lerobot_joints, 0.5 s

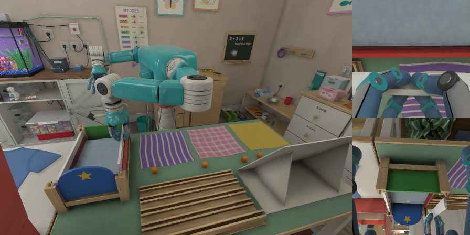R joints 75 39 -52 115 -96 74 140, 396 7 226, 7 55 -83, -62 67 40, 126, tips 0 -73 123, 72 0 123, 0 72 123, -72 0 123. L joints 46 90 -41 123 -85 90 -12, 355 397 154, -4 2 -100, 53 -85 -4, 7, tips 0 9 121, 10 0 123, 0 -11 123, -11 0 122. Torso joints 394. Base. Camera 386 953 546, -38 -78 -50, -91 42 3
{"right_j1.pos": 74.8, "right_j2.pos": 38.5, "right_j3.pos": -52.2, "right_j4.pos": 114.7, "right_j5.pos": -95.7, "right_j6.pos": 73.8, "right_j7.pos": 140.4, "right_grip.pos": 100, "right_thumb_x.pos": 0.0, "right_thumb_y.pos": -72.6, "right_thumb_z.pos": 123.2, "right_index_x.pos": 72.4, "right_index_y.pos": 0.0, "right_index_z.pos": 123.3, "right_middle_x.pos": 0.0, "right_middle_y.pos": 72.4, "right_middle_z.pos": 123.3, "right_ring_x.pos": -72.4, "right_ring_y.pos": 0.0, "right_ring_z.pos": 123.3, "left_j1.pos": 46.0, "left_j2.pos": 89.7, "left_j3.pos": -41.1, "left_j4.pos": 122.8, "left_j5.pos": -85.3, "left_j6.pos": 90.2, "left_j7.pos": -12.5, "left_grip.pos": 5, "left_thumb_x.pos": 0.0, "left_thumb_y.pos": 9.0, "left_thumb_z.pos": 121.5, "left_index_x.pos": 10.3, "left_index_y.pos": 0.0, "left_index_z.pos": 122.8, "left_middle_x.pos": 0.0, "left_middle_y.pos": -11.2, "left_middle_z.pos": 122.9, "left_ring_x.pos": -11.3, "left_ring_y.pos": 0.0, "left_ring_z.pos": 122.4, "t1.pos": 393.6, "forward.pos": 0.0, "left.pos": 0.0, "turn_left.pos": 0.0}

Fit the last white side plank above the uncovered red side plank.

{"right_j1.pos": 74.8, "right_j2.pos": 38.5, "right_j3.pos": -52.2, "right_j4.pos": 114.7, "right_j5.pos": -95.6, "right_j6.pos": 73.8, "right_j7.pos": 140.4, "right_grip.pos": 100, "right_thumb_x.pos": 0.0, "right_thumb_y.pos": -72.5, "right_thumb_z.pos": 123.2, "right_index_x.pos": 72.3, "right_index_y.pos": 0.0, "right_index_z.pos": 123.3, "right_middle_x.pos": 0.0, "right_middle_y.pos": 72.3, "right_middle_z.pos": 123.3, "right_ring_x.pos": -72.3, "right_ring_y.pos": 0.0, "right_ring_z.pos": 123.3, "left_j1.pos": 45.6, "left_j2.pos": 89.1, "left_j3.pos": -41.7, "left_j4.pos": 123.2, "left_j5.pos": -86.8, "left_j6.pos": 90.2, "left_j7.pos": -11.8, "left_grip.pos": 0, "left_thumb_x.pos": 0.0, "left_thumb_y.pos": -20.1, "left_thumb_z.pos": 97.4, "left_index_x.pos": -32.7, "left_index_y.pos": -2.0, "left_index_z.pos": 68.8, "left_middle_x.pos": 0.0, "left_middle_y.pos": 31.8, "left_middle_z.pos": 67.9, "left_ring_x.pos": 30.6, "left_ring_y.pos": -2.0, "left_ring_z.pos": 71.4, "t1.pos": 393.6, "forward.pos": 0.0, "left.pos": 0.0, "turn_left.pos": 0.0}
